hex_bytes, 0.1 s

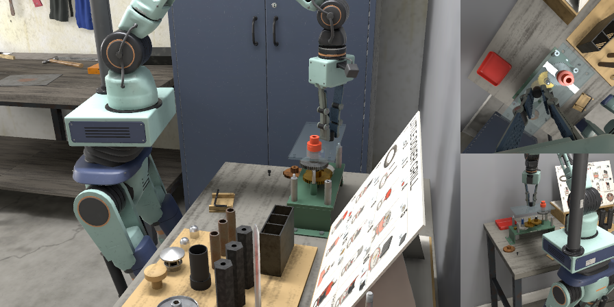R 223 457 1216, 0 100 0, -79 0 -61, 21. Base. Camera 672, -2 38 92, 100 5 0

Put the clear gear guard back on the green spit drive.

806808815800800800FFF800800800
